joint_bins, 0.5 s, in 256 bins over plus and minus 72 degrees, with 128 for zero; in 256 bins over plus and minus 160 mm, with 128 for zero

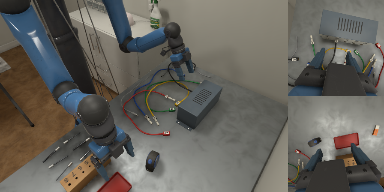R joints 11 31 94 0 -112 -6, 618 -315 989, 22 -4 -98, -7 -100 2, 94. L joints 4 7 118 3 -98 -6, 543 237 945, 46 -2 -89, -6 -100 -1, 70. Torso joints 685. Base. Camera 868 -449 1553, -47 52 -71, 77 63 -5

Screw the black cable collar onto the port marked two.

128 128 128 128 128 128 255 128 128 128 128 128 128 189 128 128 128 128
